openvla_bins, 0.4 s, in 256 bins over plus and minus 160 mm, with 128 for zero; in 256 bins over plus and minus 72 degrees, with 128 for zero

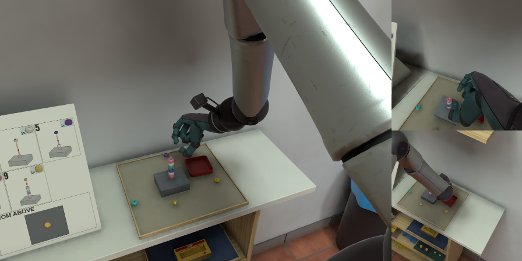R -46 48 803, -50 80 34, -40 -56 73, 14, tips 17 27 106, 17 67 108, 6 43 74, -10 40 66, -22 40 59. Camera 630, 2 -82 -57

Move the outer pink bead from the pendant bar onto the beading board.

128 131 131 126 133 133 36 128 128 128 128 128 128 128 128 128 128 128 128 128 128 128
